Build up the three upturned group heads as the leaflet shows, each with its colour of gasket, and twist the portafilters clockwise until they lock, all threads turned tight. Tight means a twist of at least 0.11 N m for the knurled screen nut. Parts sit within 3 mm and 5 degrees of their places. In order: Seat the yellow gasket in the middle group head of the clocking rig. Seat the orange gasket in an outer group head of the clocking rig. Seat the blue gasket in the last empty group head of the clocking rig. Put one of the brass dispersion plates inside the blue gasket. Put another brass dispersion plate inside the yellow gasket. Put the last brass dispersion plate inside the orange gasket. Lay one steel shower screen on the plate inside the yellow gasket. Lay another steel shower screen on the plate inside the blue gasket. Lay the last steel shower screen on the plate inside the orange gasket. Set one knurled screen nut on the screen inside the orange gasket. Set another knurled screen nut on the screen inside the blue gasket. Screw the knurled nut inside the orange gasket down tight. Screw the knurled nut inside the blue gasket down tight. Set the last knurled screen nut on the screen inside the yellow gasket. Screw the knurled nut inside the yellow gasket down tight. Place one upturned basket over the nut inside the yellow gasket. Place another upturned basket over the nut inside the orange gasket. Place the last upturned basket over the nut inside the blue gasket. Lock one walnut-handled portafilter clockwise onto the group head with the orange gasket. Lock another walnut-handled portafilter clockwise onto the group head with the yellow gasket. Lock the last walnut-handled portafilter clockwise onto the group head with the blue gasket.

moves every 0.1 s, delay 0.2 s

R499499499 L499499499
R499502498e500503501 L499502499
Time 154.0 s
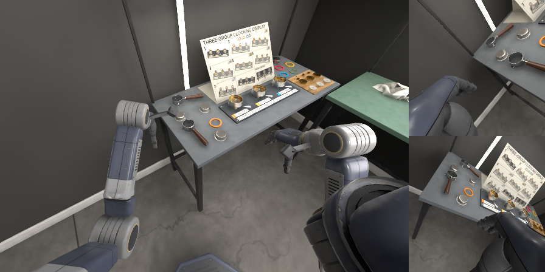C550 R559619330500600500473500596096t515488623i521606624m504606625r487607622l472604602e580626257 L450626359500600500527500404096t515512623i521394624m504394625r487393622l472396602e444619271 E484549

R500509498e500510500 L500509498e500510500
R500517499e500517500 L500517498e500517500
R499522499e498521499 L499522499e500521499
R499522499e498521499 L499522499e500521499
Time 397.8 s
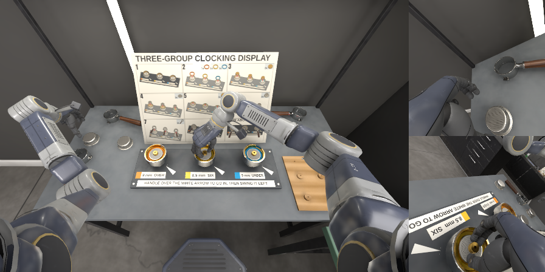C553 R500648340501600500418501443018t515530624i523564625m506563625r490540566l478539560e574590305 L366642368500600500534500406075t515498624i524408625m506408625r490460566l479460559e421612287 E500553

R501500498500491500500t500504500m500495500
Rt500499500i501500500m500495500
R501500499500501500500t500504499i500499500m500499499
R501500499500510499500t501511497i499496499m500496498r500500498l501501498
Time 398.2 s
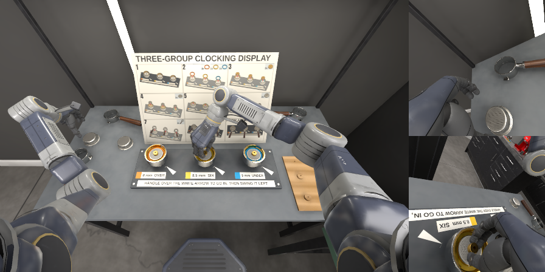C553 R500648340500600500429500430014t515531625i524561625m506558626r490540566l478539560e570589308 L366642368500600500534500406075t515498624i524408625m506408625r490460566l479460559e421612287 E500553

R502500499500523499500t501514496i499495498m500496497r500500497e521506490
R502500499500535500500t501511497m500496498l501500497
R502500499501544500500t502511497m500495498r500500497l501500497e535513478
R501499498501547500500i499495499r500500497
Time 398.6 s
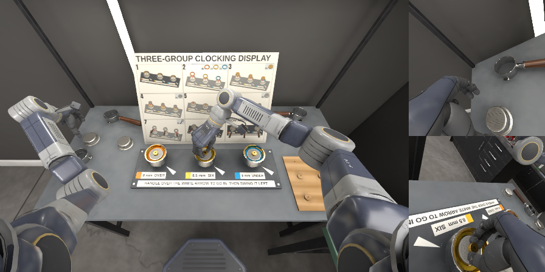C553 R500648340501600500410501456011t514533624i524561625m506558625r490541564l479539558e578592303 L366642368501600500534500406075t515498624i524408625m506408625r490460566l479460559e421612287 E500553

R501499498500547501500t502512496i499494498m500494497l500500498
R500500498500546501500t503515495i498492498m499492496r500500497l500500498e516520475
R500500498500544500500l500500498
R500499498500543500500r500501497l500501498
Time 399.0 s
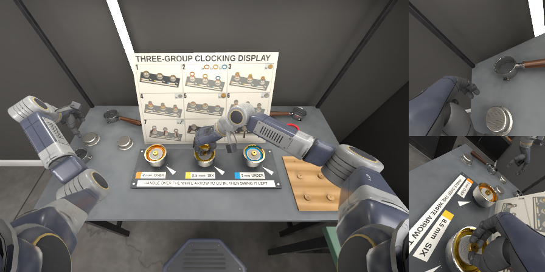C553 R500648340501600500403501525011t514533624i524560625m506558625r490540561l479539555e589598292 L366642368500600500534500406075t515498624i524408625m506408625r490460566l479460559e421612287 E500553

R500499499500544500500m500493497r500501497l500501498
R500500499500546500500
R500499499501548499500
R500499499501549499500r500501499l500501499
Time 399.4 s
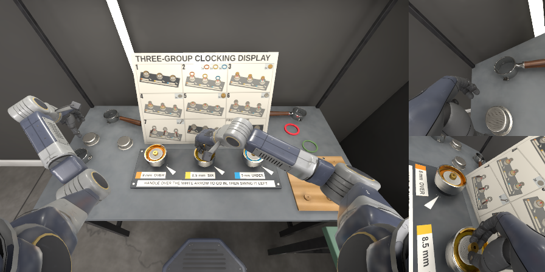C553 R500648340500600499440501580011t515533624i523560625m506558625r490541557l478540552e586607286 L366641368500600500534500406075t515498624i524408625m506408625r490460566l479460559e421612287 E500553

R500499500500549499500
R500499500500549499500e457506513
R500499500501549499500r500501499
R500499500500549499500
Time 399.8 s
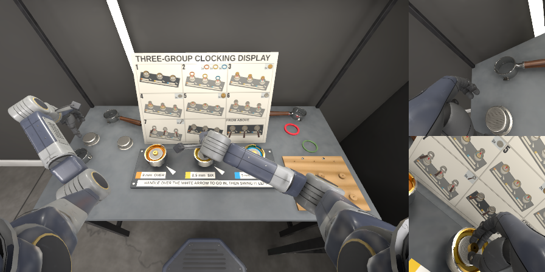C553 R500648340499600499510501600011t514533624i523560625m506558625r490542557l478541551e570615287 L366641368500600500534500406075t515498624i524408625m506408625r490460566l479460559e421612287 E500553

R500499500500549499500e453493516
R500499500500546498500
R500499499500529499500
hold
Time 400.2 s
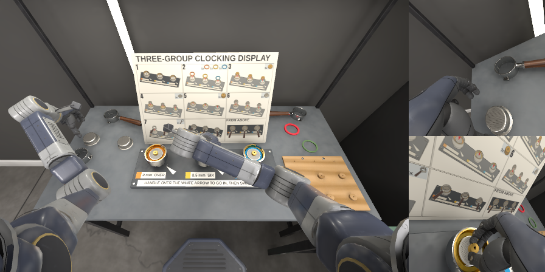C553 R500648340499600500573501568011t514533624i523559625m506558625r490543556l478541551e551613293 L366642368500600500534500406075t515498624i524408625m506408625r490460566l479460559e421612287 E500553

hold
hold
R501499500499499499500t503512496i499495498m500495498
R501499500499497499500t501504499i500498499m500498499
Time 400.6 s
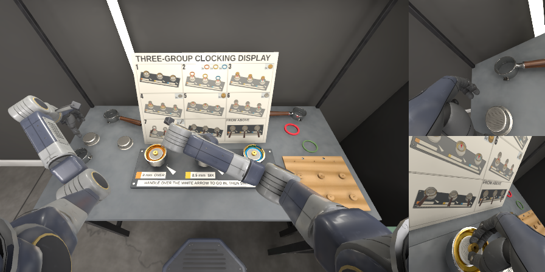C553 R500648340499600500579501561011t514533624i523560625m506558625r490543556l478541551e549613293 L366641368500600500534500406075t515498624i524408625m506408625r490460566l479460559e421612287 E500553

R501499500500492499500t500499500i500501500m500501500
R501499500500484500500t500498500i500502500m500502500
R501499500500470500500t500497500i500504500m500504500e526503496
R501499499500458500500t500497500i500505500m500504500
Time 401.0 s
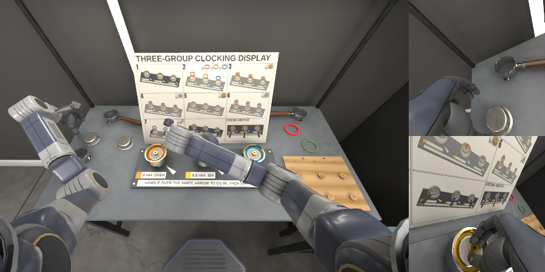C553 R500648340499600500570501571014t514531624i523561625m506560625r490543556l478541551e552614292 L366642368501600500534500406075t515498624i524408625m506408625r490460566l479460559e421612287 E500553

R501500498500453499500t501496500i500505500m500507500r500500503l500499501e542503488
R501500498500452499500t501496500m500505500r500499504l501498505
R501500498499452500500t501498500r500498507l500499504e542496488
R501500498499452501500m501501500r500499504l500499503
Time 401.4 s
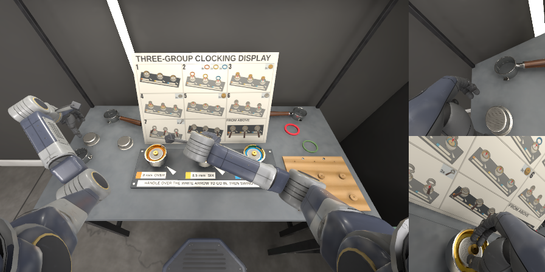C553 R500648340501600500510500600025t514526624i523566625m506566625r490542558l478540553e569615287 L366642368500600500534500406075t515498624i524408625m506408625r490460566l479460559e421612287 E500553

R502500499500452501500r499501503l500500502e538485497
R502499499500452500500r500500502
R502499500500454500500r500500502l501500502
R501499500500455501500
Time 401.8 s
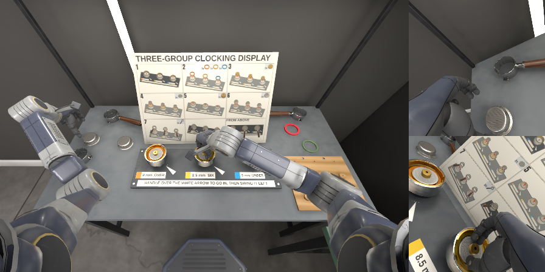C553 R500648340501600499441501580026t515526624i523567625m507567625r490542563l478539556e585608286 L366641368501600500534500406075t515498624i524408625m506408625r490460566l479460559e421612287 E500553

R501500500499456501500r500500502l500500502
R501499500499457501500r500499501l500500502
R501499500500455501500r500499501
R500499500500453500500t500501500
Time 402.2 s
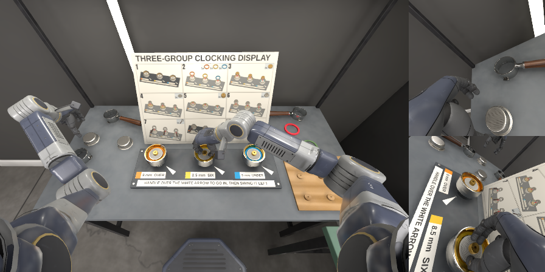C553 R500648340501600500403501526026t515526624i523567625m507567625r490541565l478539559e589598292 L366641368500600500534500406075t515498624i524408625m506408625r490460566l479460559e421612287 E500553

R500498500500451500500t500505500i500497500m500495500
R500499499499450500500e461482529
R500499499499458501500t500505500i500496500
R500498499500472501500t500504500i500496500m500495500
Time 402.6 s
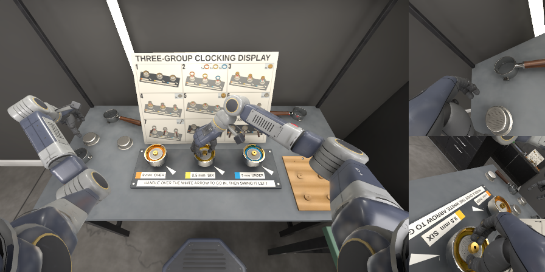C553 R500648340501600500411501454020t515529624i523565625m507564625r490540566l478539559e577592303 L366641368500600500534500406075t515498624i524408625m506408625r490460566l479460559e421612287 E500553

R501499499501483500500t500504500m500495500
R501499499501491500500t500499500i500496500m500495500
Rt500501500i500501500m500499500
R501500499500502500500t500508498i500498499m499497498r500500499l500500499
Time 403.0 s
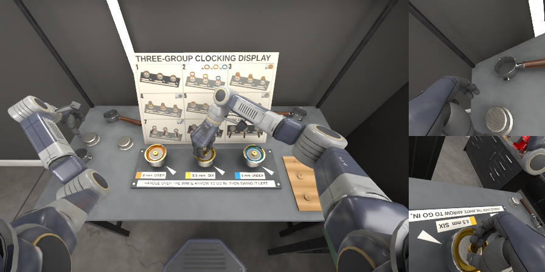C553 R500648340500600501429500429014t515531625i523562625m507560626r490540566l478539559e569589307 L366642368500600500534500406075t515498624i524408625m506408625r490460566l479460559e421612287 E500553

R502500499500512499500t501516495i499495498m499495497r500500497l501500497
R502500499500525500500t502518494i499492498m499493497e522507490
R501500498500536500500m500493497r500500497
R501499498500544500500t502513496i499493498m500494498r500500497l501500498
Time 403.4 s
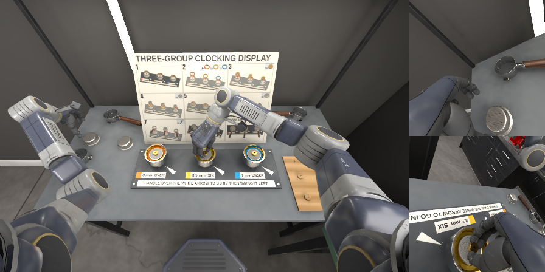C553 R500648340501600500417501444011t515534624i524561625m506559625r490540563l479539557e575591305 L366642368501600500534500406075t515498624i524408625m506408625r490460566l479460559e421612287 E500553

R501499498500546500500t501511497i499494498m500495498l500500498e532512476
R500500498500546500500t502513496i499493498r500500497l500500498
R500500498501544500500t502516495m500493497r500500497l500500498
R500500498501543500500l500501498
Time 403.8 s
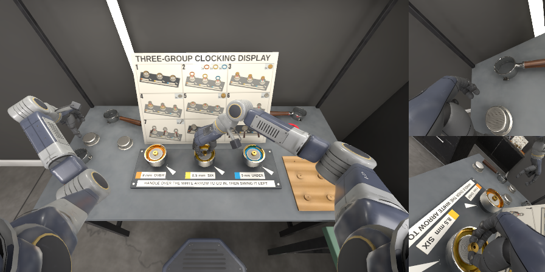C553 R500648340501600499400501509011t514533624i524560625m506558625r490540560l479539555e588596295 L366641368500600500534500406075t515498624i524408625m506408625r490460566l479460559e421612287 E500553

R500500498500543500500i498493497r500501498l500501498
R500500498500543500500t503516495r500501498l500501498
R500500499501544500500
R499499499501546500500
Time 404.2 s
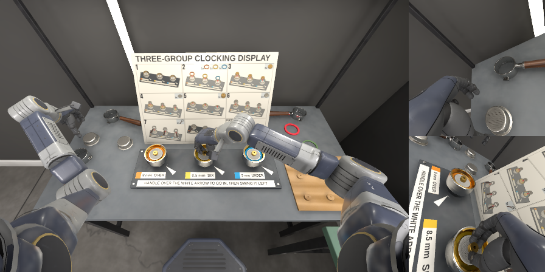C553 R500648340500600499426501568011t514534624i524560625m506558625r490541558l479540552e589603288 L366641368500600500534500406075t515498624i524408625m506408625r490460566l479460559e421612287 E500553

R500499499500548499500r499501499l500501499e466521500
R500499500500549499500
R500499500501549499500e456509512
R500499500501549499500t504517494r500502499
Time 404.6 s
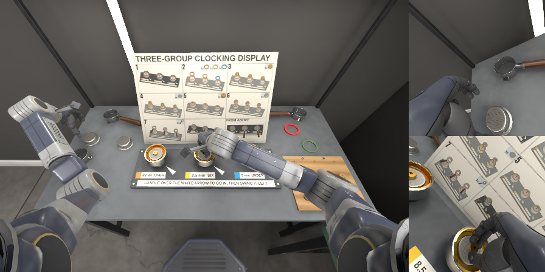C553 R500648340499600498489501599011t514533624i524560625m506558625r490542556l478541551e576612287 L366641368500600500534500406075t515498624i524408625m506408625r490460566l479460559e421612287 E500553

R500499500500549499500e452499515
R500499500500550499500
R500499500500547499500
R500499500500530499500
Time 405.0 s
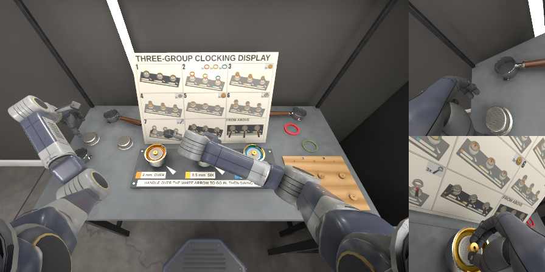C553 R500648340499600499560502580011t514533624i523560624m506558625r490543556l478542551e556613293 L366641368500600500534500406075t515498624i524408625m506408625r490460566l479460559e421612287 E500553

R500499500500511499500
hold
hold
Rt503513496i499494498m500494497
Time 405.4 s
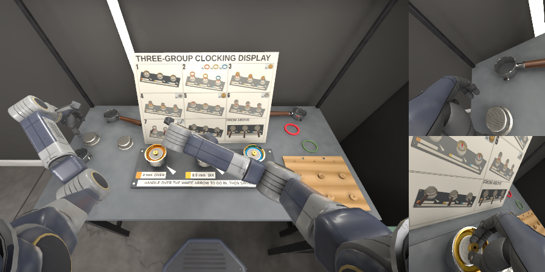C553 R500648340499600499579501561011t514534624i523560624m506558625r490543556l478542551e549612294 L366641368500600500534500406075t515498624i524408625m506408625r490460566l479460559e421612287 E500553

R501499500500497499500t501505499i500498500m500498499
R501499500500491500500t500499500i500501500m500501500
R501499500500484500500t500498500i500502500m500502500e515499500
R501499500500471500500t500497500i500503500m500503500
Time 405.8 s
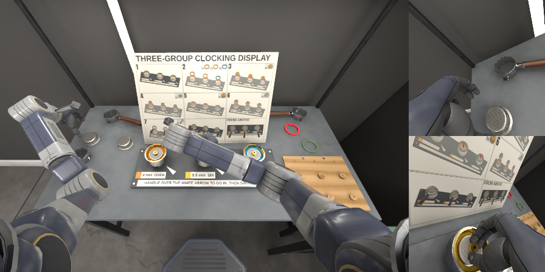C553 R500648340499600499575501566012t514533624i524561625m506559625r490543556l478542551e551613293 L366641368500600500534500406075t515498624i524408625m506408625r490460566l479460559e421612287 E500553

R501499500500458500500t500497500i500505500m500504500
R501500499500452499500t501495500m500507500r500499502l500499501e544502490
R502500498500451499500m500506500r500498506l501498505
R502500498500452500500m500503500r500498504l500499504e544495489
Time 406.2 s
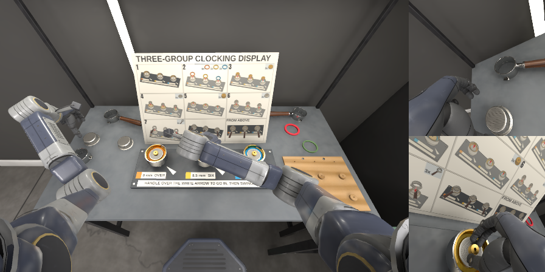C553 R500648340500600499528501596022t514528625i524565625m506564625r490543556l478541551e566614290 L366642368501600500534500406075t515498624i524408625m506408625r490460566l479460559e421612287 E500553

R501500498500452500500t501500500i500501501r500499507l501499506
R501500499500451500500r500499505e538482497
R501499499500452501500r500499505l501499504
R502499500500454501500r500500502l500500502
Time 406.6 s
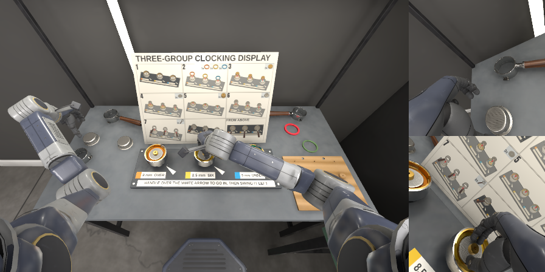C553 R499648340501600500456501590026t515526624i524567626m506567625r490541564l479539557e583609287 L366641368501600500534500406075t515498624i524408625m506408625r490460566l479460559e421612287 E500553

R502500500499455500500r500500501
R502499500499457500500
R501499500500458501500
R501499500500456501500
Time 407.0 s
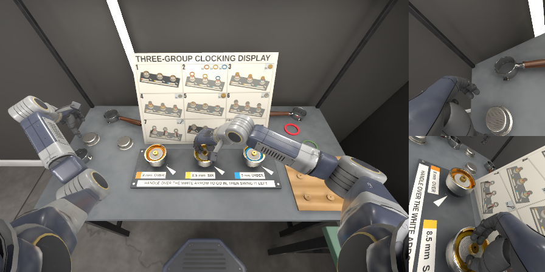C553 R500648340501600499409502542026t515526625i524567626m506567625r490540566l479539559e591598292 L366642368500600500534500406075t515498624i524408625m506408625r490460566l479460559e421612287 E500553

R500499500500454500500
R500499499500452500500t500505500i500494500m500495500
R500499499500450500500
R500499499500457501500t500505500i500494500m500495500e464484524
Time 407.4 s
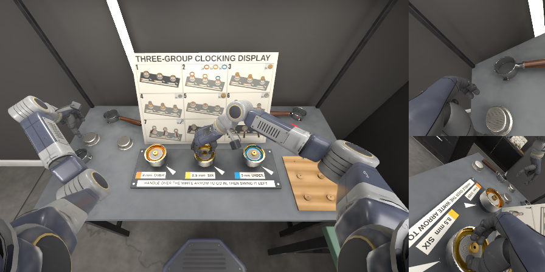C553 R500648340501600500403501474024t515527625i524566626m506566625r490540566l479539559e582593300 L366642368500600500534500406075t515498624i524408625m506408625r490460566l479460559e421612287 E500553

R500499499499470501500t500505500i500493500m500495500
R501499499500482500500t499500500i500493500m500495500
R501499499501490500500i500499499m500495500
Rm500495500
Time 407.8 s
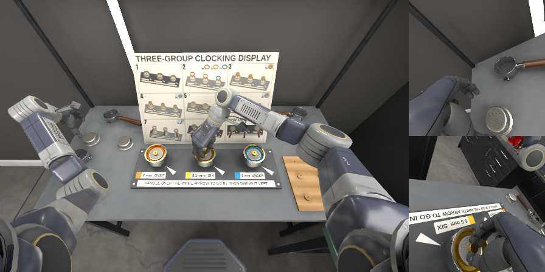C553 R500648340500600500427500432014t516531625i524560627m506560625r490540566l479539559e571588308 L366642368500600500534500406075t515498624i524408625m506408625r490460566l479460559e421612287 E500553

R502500499500501499500t500507498i499494498m500499499
R502500499500511499500t501513497i499490498m500497498r500500498l500500498
R502500499500524500500t502515496i498489498m500496497r500500497l501500497
R502500499500535500500m500495497e531511483
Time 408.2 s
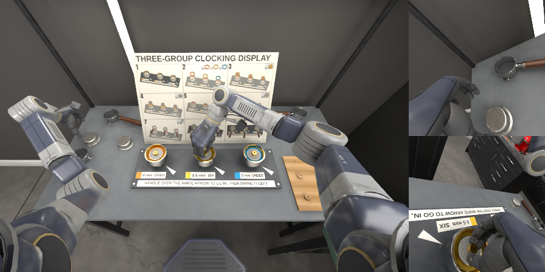C553 R500648340501600500425501434012t515532624i525558626m506558625r490540565l478539559e572589307 L366642368501600500534500406075t515498624i524408625m506408625r490460566l479460559e421612287 E500553

R502500499500543500500t503514496m499494497r500500497l501501498
R501500499501547500500r500500497l501500498
R501500499501547500500t504515495i498490496m499493497l500500498
R501500499500546501500t504518494i497488495m500492496r500500497l500500498e517517476
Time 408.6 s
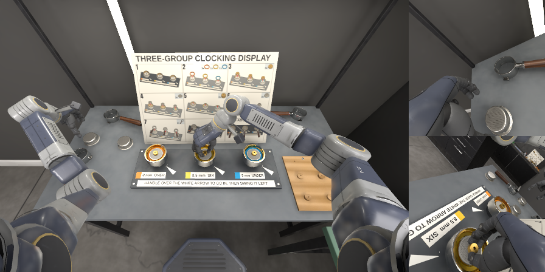C553 R500648340501600500401501490010t514533624i524558626m506558625r490540562l479540556e585594298 L366641368501600500534500406075t515498624i524408625m506408625r490460566l479460559e421612287 E500553

R501500499500544501500l500500498
R501500499500543500500i497489496m500493497r500501497l500501498
R501500499500545499500t504517494l500501498
R500500499500546500500
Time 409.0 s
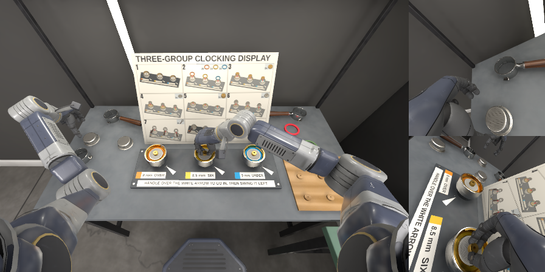C553 R500648340500600499416501554010t514533624i524558626m506558625r490540559l479540553e590601289 L366642368500600500534500406075t515498624i524408625m506408625r490460566l479460559e421612287 E500553

R500500499500547500500r499501498l500501499
R501500499500549499500
R500500499500549499500
R500500499500549499500t505518495r500502499l500500499e457508512
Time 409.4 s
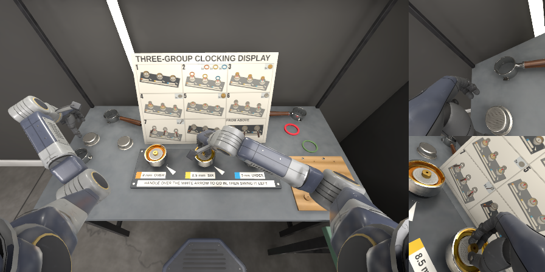C553 R500648340500600499473501596010t514533624i524558626m506558625r490542556l478541551e579612286 L366642368500600500534500406075t515498624i524408625m506408625r490460566l479460559e421612287 E500553

R501499499500549499500
R501499500500549499500e453497516
R500500500500550499500
R500499499500546499500
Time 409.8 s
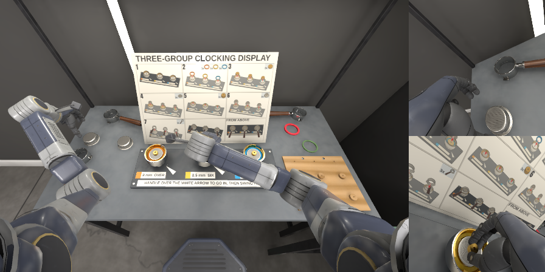C553 R500648340499600499545501589010t515532625i524557626m506557625r490543556l478542551e561614291 L366642368500600500534500406075t515498624i524408625m506408625r490460566l479460559e421612287 E500553

R500499499500528499500
hold
R501499499499502500500
hold
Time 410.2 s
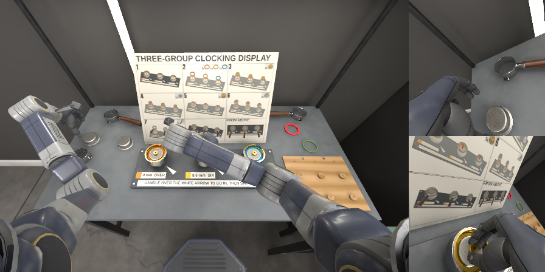C553 R500648340500600500579500561010t514533625i524557626m506558625r490543555l478542551e549613293 L366642368500600500534500406075t515498624i524408625m506408625r490460566l479460559e421612287 E500553

hold
R500499499500498500500t504512496i498493497m500496498
R500499499500497500500t501504499i499497499m500499499
R500500499500492500500t500499500i500501500m500501500e507498502
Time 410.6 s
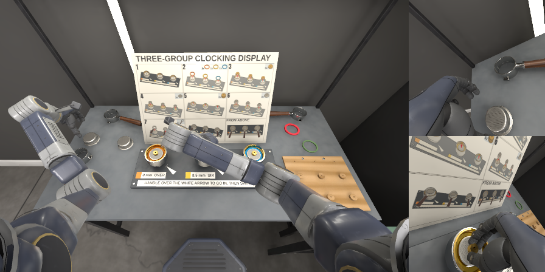C553 R500648340500600500579501562010t515533625i524557626m506558625r490543555l478542551e549613293 L366642368500600500534500406075t515498624i524408625m506408625r490460566l479460559e421612287 E500553

R501500499500484500500t500498500i500502500m500502500
R501499500500470500500t500497500i500503500m500503500
R501500499500458500500t500496500i500504500m500504500e537505491
R501500498500453500500t500493500i500509500m500508500r500498504l500499503
